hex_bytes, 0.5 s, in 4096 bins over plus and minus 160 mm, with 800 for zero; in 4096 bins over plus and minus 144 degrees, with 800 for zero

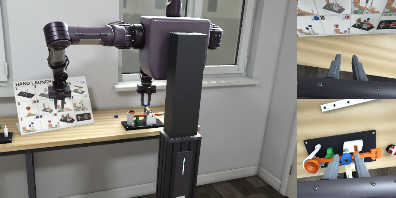R 11 579 1752, 0 100 0, 96 0 29, 31. L -450 536 1512, -15 93 34, 91 0 41, 23. Base. Camera 709, 1 30 95, 100 -5 0

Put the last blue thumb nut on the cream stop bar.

8007FF7FE7FC7FF494B8A8008017FF800800800CB2800800800
